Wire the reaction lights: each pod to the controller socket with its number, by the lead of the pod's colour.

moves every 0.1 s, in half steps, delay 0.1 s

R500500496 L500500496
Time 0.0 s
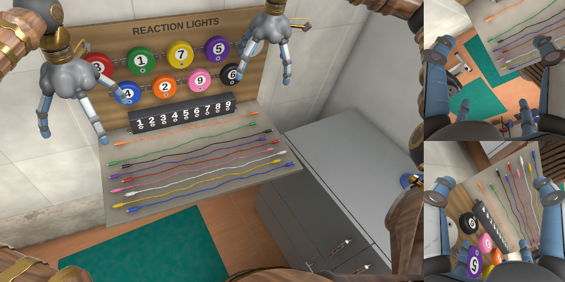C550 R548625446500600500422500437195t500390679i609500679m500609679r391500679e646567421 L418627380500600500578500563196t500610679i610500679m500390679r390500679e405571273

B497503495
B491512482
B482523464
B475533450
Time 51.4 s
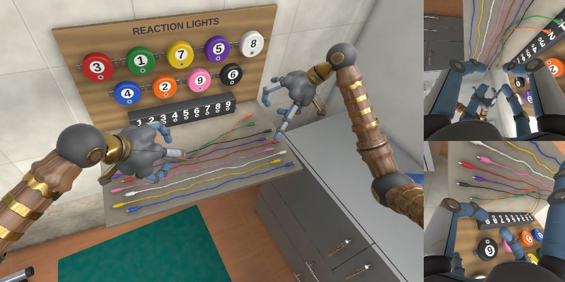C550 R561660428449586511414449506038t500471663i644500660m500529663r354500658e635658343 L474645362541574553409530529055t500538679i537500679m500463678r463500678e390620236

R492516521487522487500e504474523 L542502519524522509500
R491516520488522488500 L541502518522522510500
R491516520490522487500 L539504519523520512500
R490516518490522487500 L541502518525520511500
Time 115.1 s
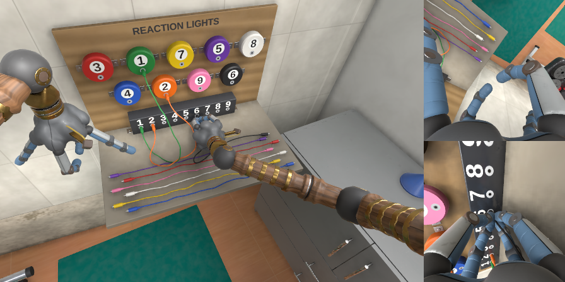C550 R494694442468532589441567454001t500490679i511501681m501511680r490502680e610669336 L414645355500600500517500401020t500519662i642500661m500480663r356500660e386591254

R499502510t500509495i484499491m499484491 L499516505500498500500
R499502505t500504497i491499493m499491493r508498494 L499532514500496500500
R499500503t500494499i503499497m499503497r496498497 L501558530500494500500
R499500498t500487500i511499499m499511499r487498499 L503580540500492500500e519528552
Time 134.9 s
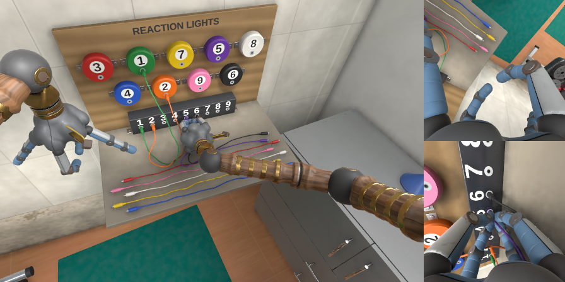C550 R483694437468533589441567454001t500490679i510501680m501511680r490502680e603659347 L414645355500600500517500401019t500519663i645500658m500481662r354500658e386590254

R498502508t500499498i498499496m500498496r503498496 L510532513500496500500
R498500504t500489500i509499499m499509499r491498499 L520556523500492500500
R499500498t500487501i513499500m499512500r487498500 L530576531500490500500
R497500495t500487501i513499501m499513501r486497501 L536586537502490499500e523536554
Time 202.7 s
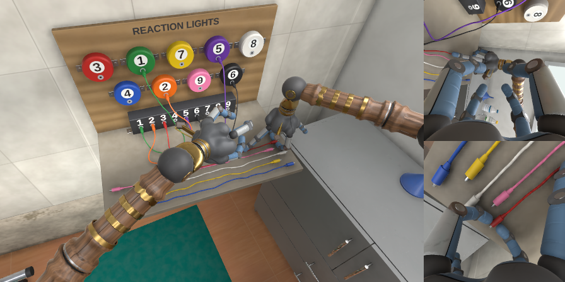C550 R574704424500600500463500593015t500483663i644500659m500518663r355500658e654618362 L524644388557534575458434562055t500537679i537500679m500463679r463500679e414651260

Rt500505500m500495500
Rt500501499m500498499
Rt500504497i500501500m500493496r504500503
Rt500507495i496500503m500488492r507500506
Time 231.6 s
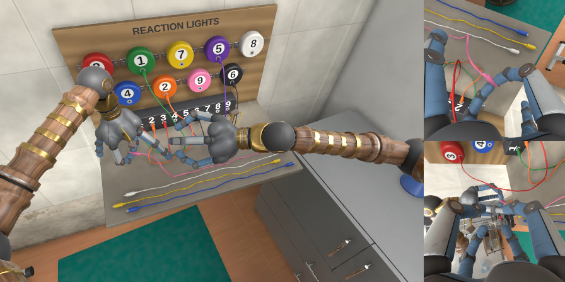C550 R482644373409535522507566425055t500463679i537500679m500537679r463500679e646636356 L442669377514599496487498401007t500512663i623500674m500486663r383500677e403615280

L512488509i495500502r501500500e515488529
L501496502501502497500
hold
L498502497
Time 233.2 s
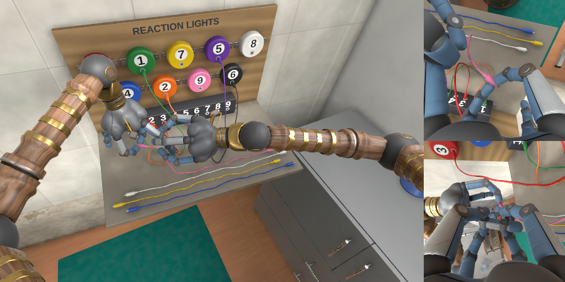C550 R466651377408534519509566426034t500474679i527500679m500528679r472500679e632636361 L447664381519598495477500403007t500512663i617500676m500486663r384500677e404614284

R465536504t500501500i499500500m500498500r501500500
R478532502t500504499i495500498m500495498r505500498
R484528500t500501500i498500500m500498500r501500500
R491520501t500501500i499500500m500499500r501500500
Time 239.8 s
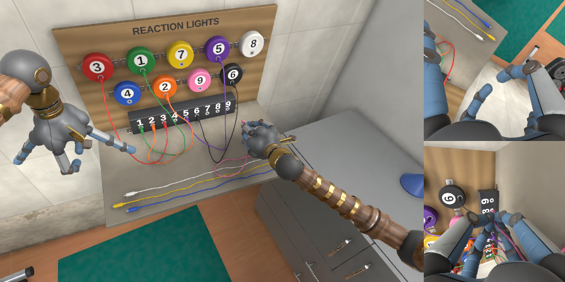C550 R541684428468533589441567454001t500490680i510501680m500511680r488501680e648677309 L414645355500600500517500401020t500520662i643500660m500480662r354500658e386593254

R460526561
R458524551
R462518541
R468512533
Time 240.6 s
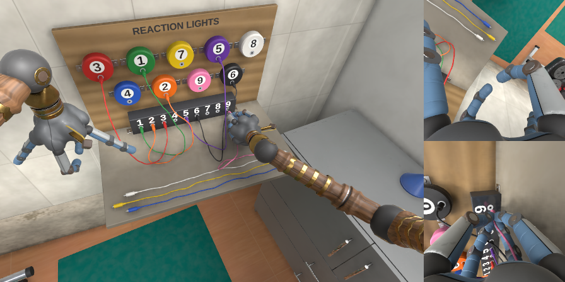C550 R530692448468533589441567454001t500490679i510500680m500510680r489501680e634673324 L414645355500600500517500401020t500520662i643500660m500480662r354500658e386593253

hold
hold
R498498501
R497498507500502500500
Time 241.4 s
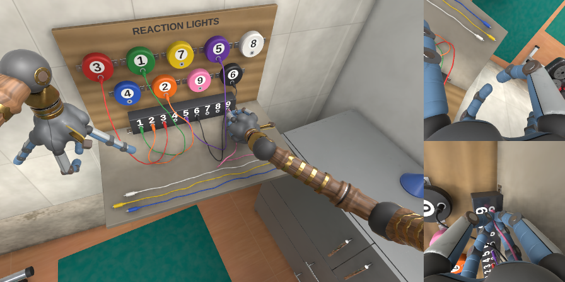C550 R529692451469533589441567455001t500489679i510500680m500510680r488501680e633672326 L414645355500600500517500401020t500520662i643500660m500480662r354500658e386593253

R497504507
R499508505
R499510505t500509495i488500493m500487492r512499493
R499510505t500510495i487500492m500485491r514499492
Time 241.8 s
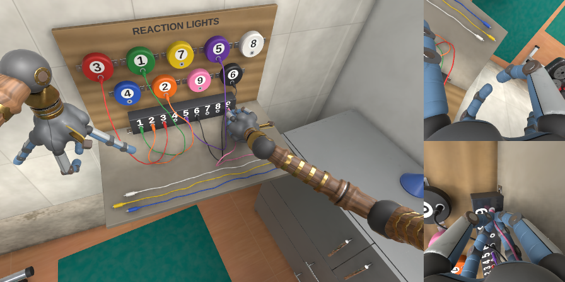C550 R529693452469533589441567455001t500489679i510500680m500510680r489501680e633672327 L414645355500600500517500401020t500520662i643500660m500480662r354500658e386593253

R499508505i486499492
hold
hold
hold
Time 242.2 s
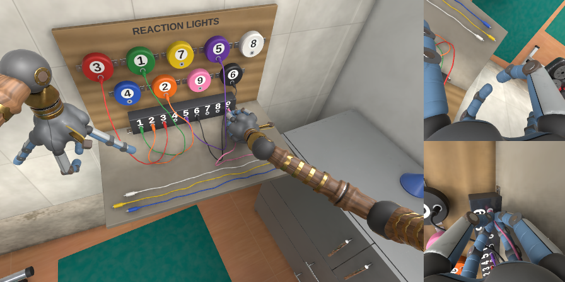C550 R529694452468533589441567455001t500490679i510501680m501511680r489501679e632672327 L414645355500600500517500401020t500520662i643500660m500480662r354500658e386593254

R497502507
R494502510
R494502513
R494504517
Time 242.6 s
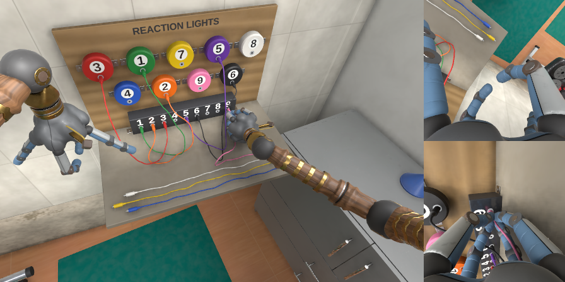C550 R528694453468533589441567455001t500490679i510501680m501511680r489502679e632672327 L414645355500600500517500401020t500520662i643500660m500480662r354500658e386593254

R493504516
hold
hold
hold
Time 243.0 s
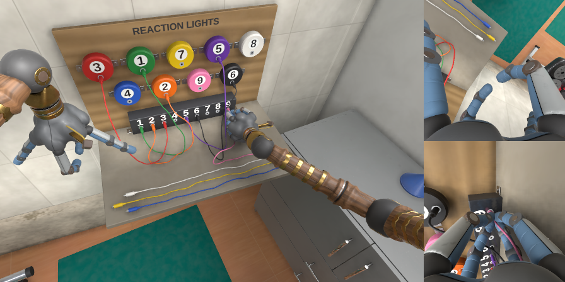C550 R528694454468533589441567455001t500491679i510501680m501511680r489502679e631672328 L415645355500600500517500401020t500520662i643500660m500480662r354500658e386593254

hold
R496500509t500507496i488499493m499486492r512498494 L504516500500498500500
R497500507t500498498i498499496m499497495r502498496 L513534502500496500500
R497500502t500488500i510499499m499508498r491498499 L526558505500492500500
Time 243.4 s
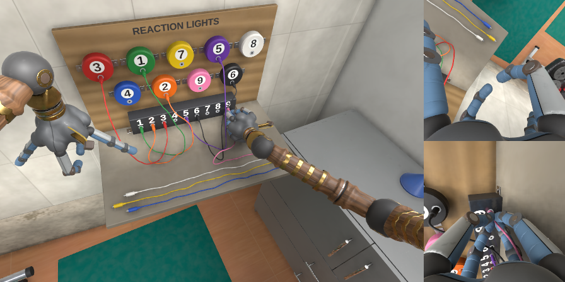C550 R528694454469533589441567455001t500490679i510501680m501511680r489502679e631672328 L415647355500600500518500402020t500520662i643500660m500480662r354500658e387593254

R499500498t500485501i513499500m499512499r487498500 L538578505500490500500
R500498496t500487501i514499501m499514501r486499502 L546590503500488500500e517540532
R500496493t500495500i508499501m500508501r492500501 L547592505500488500500e518538534
R502494487i503500500r498500500 L549594504500488500500
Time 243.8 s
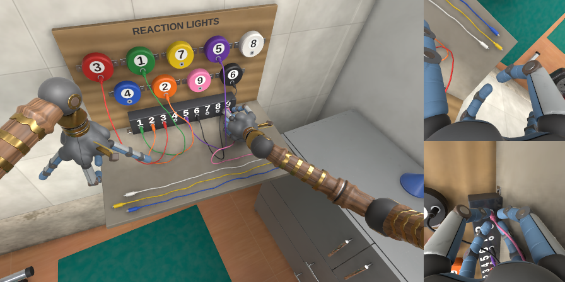C550 R528694454469533589441567455025t500476679i521500679m500521678r478500678e632672328 L423662357500600500524500403020t500520662i643500660m500480662r354500658e389602256

R505492481t500498500i503500500m500503500r498500500 L546594503500488500500
R507484473t500493500i508500500m500508500r492500500 L539590503500490500500
R511478463t500488500i513500500m500513500r487500500 L530584503502494499500e523540526
R516468449 L517568501503496501500e518526522
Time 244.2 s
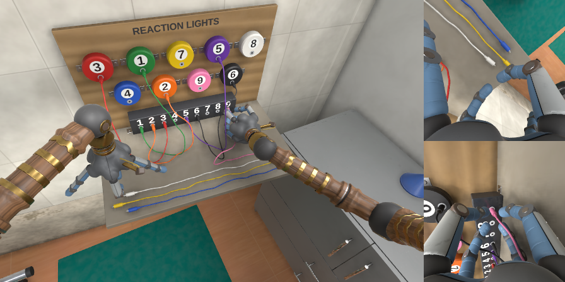C550 R530691449469533589441567455038t500471679i529500679m500529679r472500678e634673326 L434685358500600499533499406020t500520662i643500660m500480662r354500658e393614260

R520458437 L506548499
R523450428 L501526497
R522446424
R515448424501496502500
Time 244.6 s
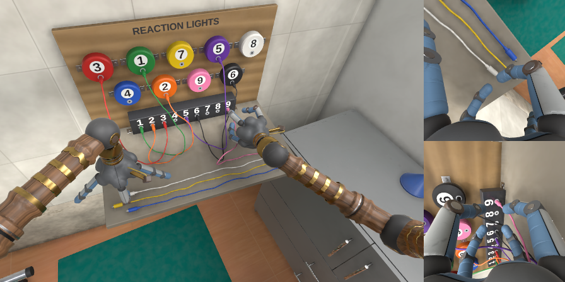C550 R534683437468533589441567455054t500463679i537500679m500537679r463500678e640675317 L435693359499600500535500406020t500520662i643500660m500480662r354500658e395619260

R501452427502490503500
R478460432505480504500
R459468436509474507500
R450470439512470509500
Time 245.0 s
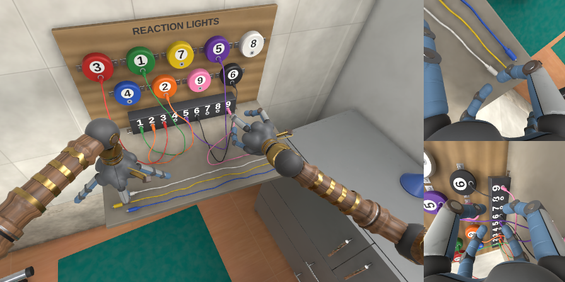C550 R533671420458529586444566451055t500463679i538500679m500538679r463500678e648675311 L435693358499600500535500406020t500520662i643500660m500480662r354500658e395619260

R445470439513468511500e545486490
R446472441516468511500 L498502497
R446472441517470513500
R444472440519472512500
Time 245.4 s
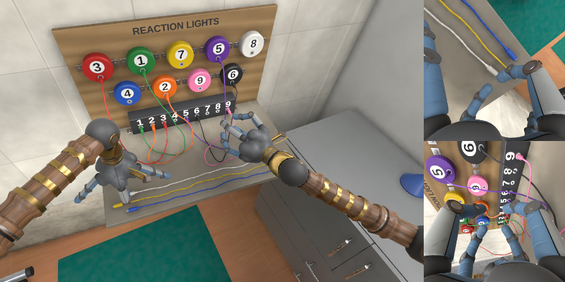C550 R521664407438516577450568446055t500463679i538500679m500538679r463500678e654674309 L435693358499600500535500406020t500520662i643500660m500480662r354500658e395619260

R444472440518474510500 L499502498
R444472440510474501500
R446470441500474493500
R447468443494474485500e536416607
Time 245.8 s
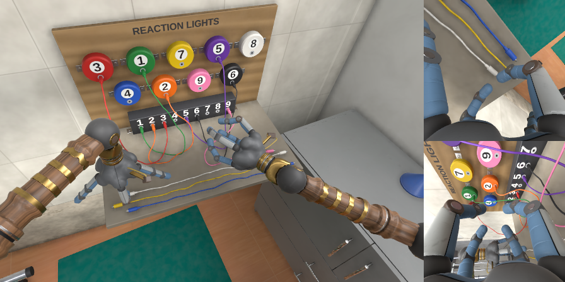C550 R510659396426506567456571445055t500463679i538500679m500538679r463500678e655672311 L435693358499600500535500406020t500520662i643500660m500480662r354500658e395619260

R446468444490472480500e527394624
R443466443490470480500
R445466442490470480500
R445468442490470483500
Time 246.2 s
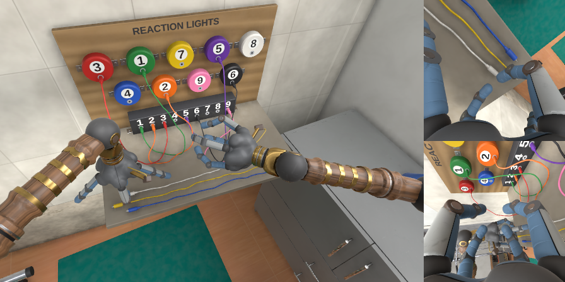C550 R497651381414522547481571432055t500463679i538500679m500538679r463500678e657653337 L435693359499600500535500406020t500520662i643500660m500480662r354500658e395619261

R446468444492468486500
R455472452494472490500
R466478462493478492500
R480488477495486496500
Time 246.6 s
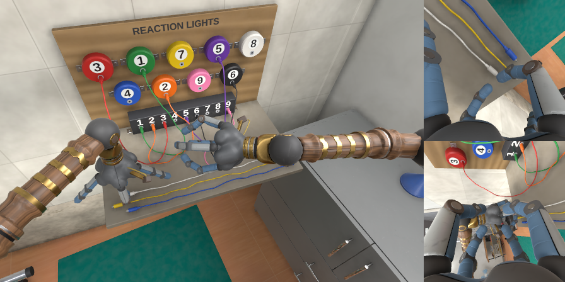C550 R486645370409533527502567426055t500463679i538500679m500538679r463500678e651627359 L435693359499600500535500406020t500520662i643500660m500480662r354500658e395619260

R489496490
hold
hold
hold
hold
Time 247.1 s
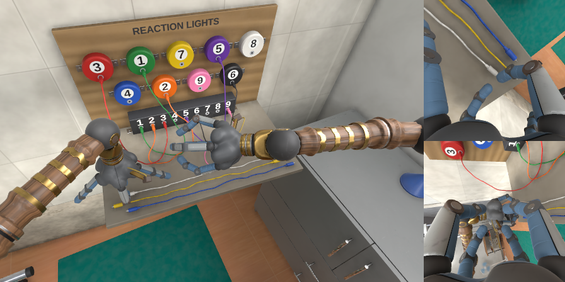C550 R484644368409534522506566425055t500463679i538500679m500538679r463500678e648620363 L435693359499600500535500406020t500520662i643500660m500480662r354500658e395619260

R498502497
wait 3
L497510499
R498502497 L497520499499500498500
L497532499
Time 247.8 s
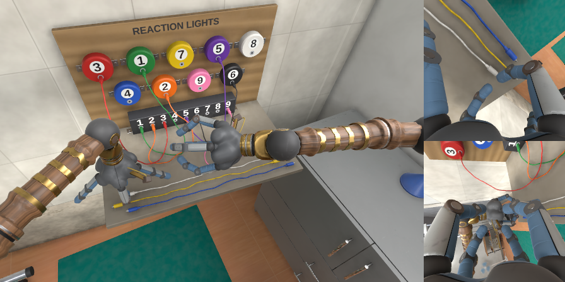C550 R484644368409534522506566425055t500463679i538500679m500538679r463500678e649620363 L435693359499600500535500406020t500520662i643500660m500480662r354500658e395620260

L497540499
L497540499
L499534498
L499520498
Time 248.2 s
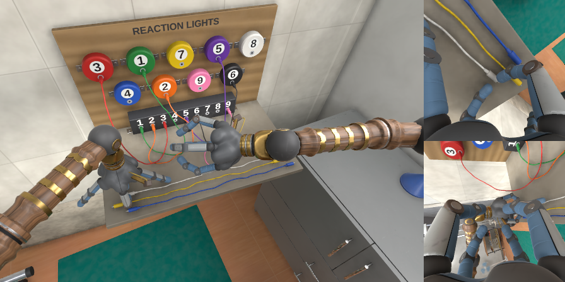C550 R484644368409534522506566425055t500463679i538500679m500538679r463500678e649620363 L435700359500600499535499406020t500520662i643500660m500480662r354500658e397624261

L499510498
Lt500500501
Lm501500501
hold
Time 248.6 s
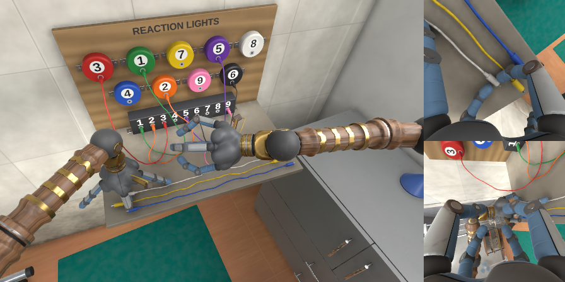C550 R484644368409534522506566425055t500463679i538500679m500538679r463500678e649620363 L435704359500600499535499406020t500519662i643500660m500480662r354500658e397625261

Lt500501501
Lt500498501i503500498m501502501
Lt500495500m500504500
Lm500505500
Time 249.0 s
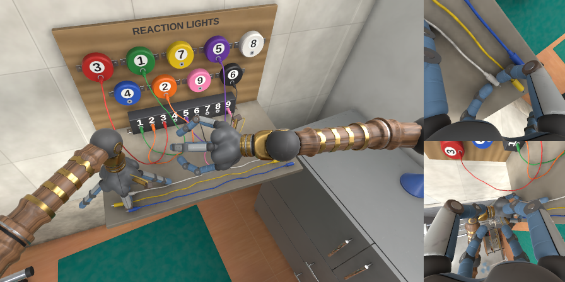C550 R484644368409534522506566425055t500463679i538500679m500538679r463500678e648620363 L435704359500600499535499406019t500519663i644500659m500481662r354500658e397625261

Lt500495500m500505500
Lt500495500m500504500
Lt500499499m500502499
Lt500496497i496500504m500507496r503500502
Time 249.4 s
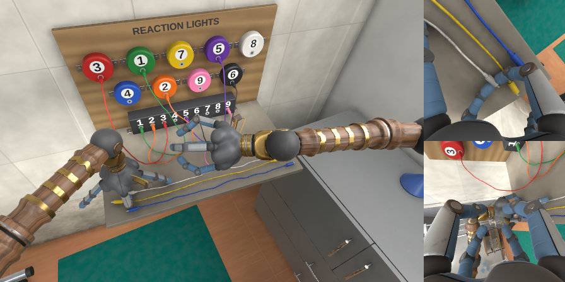C550 R484644368409534522506566425055t500463679i538500679m500538679r463500678e648620363 L435704359500600499535499406010t500514663i646500658m500485663r354500658e397625261

Lt500493495i492500506m500512492r507500506
Lt500492495m500512492r508500506
L498500497i492500506r508500506
L498494497i492500506r508500506e500488516
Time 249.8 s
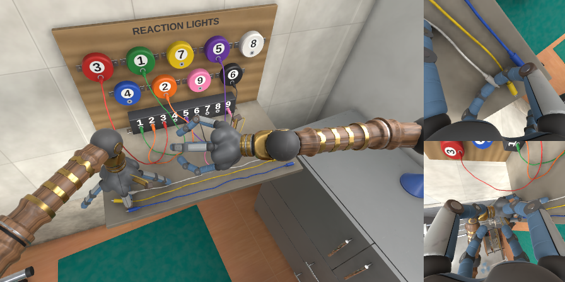C550 R484644368409534522506566425055t500463679i538500679m500538679r463500678e648620363 L435704359500600499535499406007t500513662i641500662m500487662r360500662e397625261

L498480497i492500506r508500505e497480518
L499462498i492500505r508500505e497476518
L500446500502502499500i492500505r508500505e496470521
L504436502501506497500i492500505r508500505
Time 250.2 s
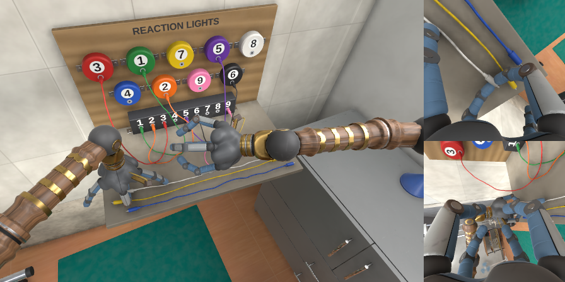C550 R484644368409534522506566425055t500463679i538500679m500538679r463500678e649620363 L435701359500600499535499406007t500513662i633500667m500486662r369500669e396622261

L510436513499514494500i492500505r509500505
L518440522498524492500i491500505r508500504
L520446530498530489500i492500504r506500503
L524448532498532489500r505500502e512466556
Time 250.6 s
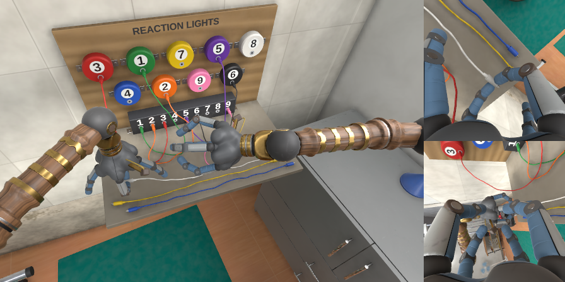C550 R484644368409534522506566425055t500463679i538500679m500538679r463500678e649620363 L437685362504600499524498403007t500513662i622500674m500486662r380500675e395616264

L524450532500534488500e513464557
L527448533502534487500e517468555
L526450531502534487500e519470556
L523452531503532489500
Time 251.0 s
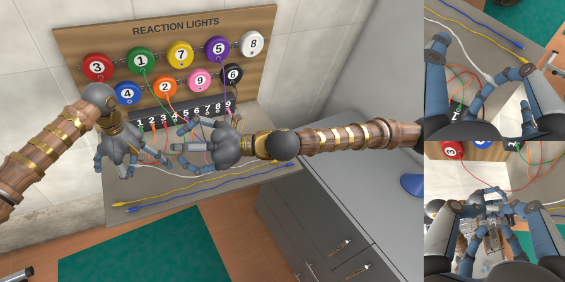C550 R484644368409534522506566425055t500463679i538500679m500538679r463500678e649620363 L444673370512599497499497400007t500513662i617500676m500486662r385500677e397609273

L520462525503526489500
L513470518502520492500
L505486509
L500496500502502499500
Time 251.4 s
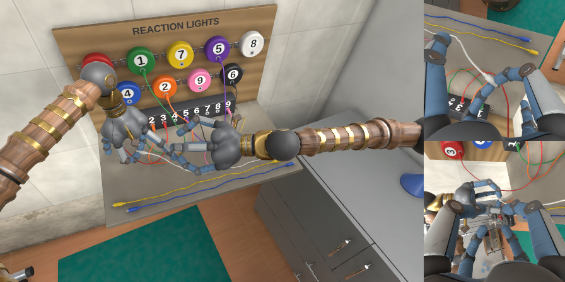C550 R484644368409534522506566425055t500463679i538500679m500538679r463500678e649620363 L448664376519598495478499402007t500513662i617500676m500486662r385500677e399606279

hold
L498502497
hold
hold
R484506500
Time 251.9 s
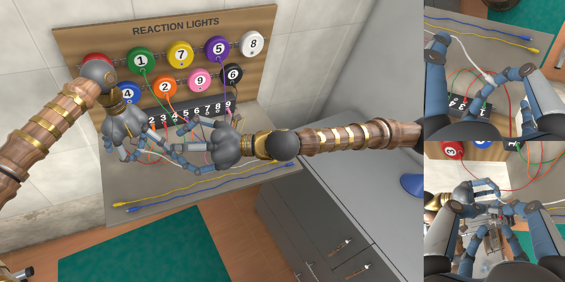C550 R484644368409534522506566425055t500463679i538500679m500538679r463500678e649620363 L449664376519598495477500403007t500513662i617500676m500486662r385500677e399605280

R464514505502498499500t500503500i497500500m500497500r502500500
R439524511t500508500i492500500m500492500r507500500
R420530515t500512500i488500500m500488500r511500500e450522509
R418532514t500510500i488500500m500488500r511500500e445526505
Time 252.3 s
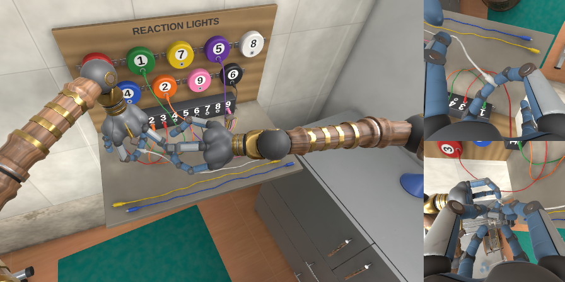C550 R477647370409534522507567426049t500466679i535500679m500535679r465500679e641621366 L449664376519598495477500403007t500513662i617500676m500486662r385500677e399605280

R425532514t500505500i494500500m500494500r505500500e451522504
R445536509500500500500t500503500i496500500m500496500r505500500e468522498
R464538505t500503499i496500498m500495498r504500499e486524492
R478532502t500501500i499500500m500498500r502500500e500524488
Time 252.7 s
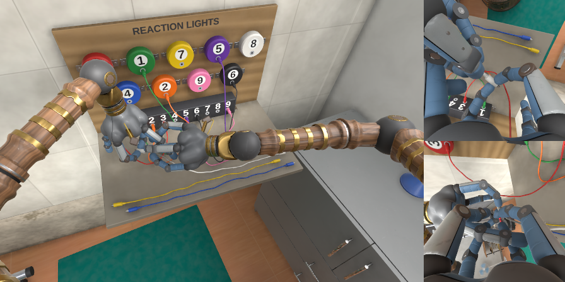C550 R461654373409535521508566426029t500476679i525500679m500525679r474500679e626627367 L449664376519598495477500403007t500513662i617500677m500486662r385500677e399606280

R484528500r501500500
R490520499
R495514499
R496506498
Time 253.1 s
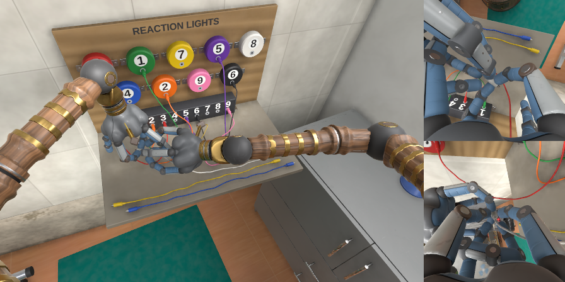C550 R458660374408534521508566426026t500477679i524500679m500523679r476500679e623631366 L449664376519598495477500403007t500513662i617500677m500486662r385500677e399605280

hold
Rt500503500i497500500m500496500r502500500
Rt500505500i494500500m500494500r505500500
Rt500505500m500494500
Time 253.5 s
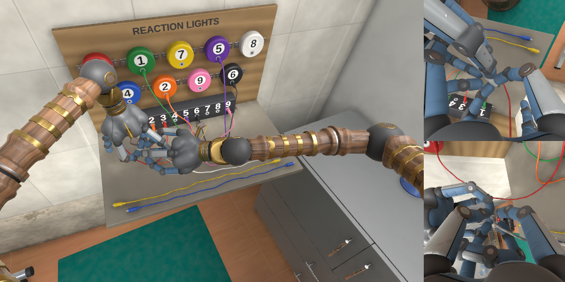C550 R457661374409534521508566426023t500479679i523500679m500521679r477500679e623631366 L449664376519598495477500403007t500513662i617500677m500486662r385500677e399605280

Rt500505500i494500499m500494499r505500500
Rt500505500i494500499m500494499r505500500
Rt500505500i495500500m500494500r505500500
Rt500505500i495500500m500495500r505500500
